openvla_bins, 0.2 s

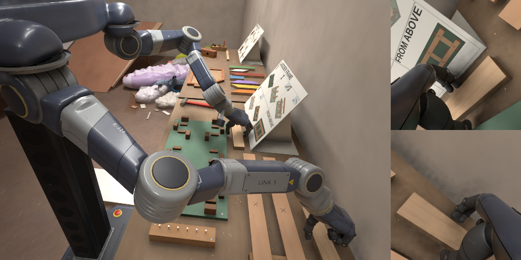R 334 279 594, -3 87 49, 100 6 -4, 57, tips 15 11 124, 24 83 125, 6 83 125, -10 40 66, -22 39 60. L 182 12 994, 0 60 80, -100 -6 4, 57, tips 15 -11 124, 24 -82 125, 6 -83 125, -10 -40 66, -21 -39 60. Base. Camera 573, 3 -84 -55

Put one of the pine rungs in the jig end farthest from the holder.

128 130 129 128 128 128 152 128 128 128 128 128 128 128 128 128 128 128 128 128 128 128 128 131 130 128 128 128 151 128 128 128 128 128 128 128 128 128 128 128 128 128 128 128 128 128 128
